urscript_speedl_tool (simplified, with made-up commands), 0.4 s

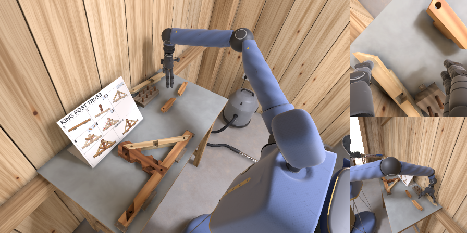R 35 967 1236, 1 100 -4, 26 -4 -97, 152, tips 0 -93 176, 15 91 178, -15 91 178. Base. Camera 1024, 7 74 66, 100 -10 0

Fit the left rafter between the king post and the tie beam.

speedl(in_tool([0.089, 0.008, -0.002, 0.00, 0.00, 0.00]), a=5)
rq_move(0)
set_thumb([0.000, 0.004, 0.001])
set_index([0.000, 0.000, 0.000])
set_middle([0.000, 0.000, 0.000])
set_base([0.000, 0.000, 0.000])
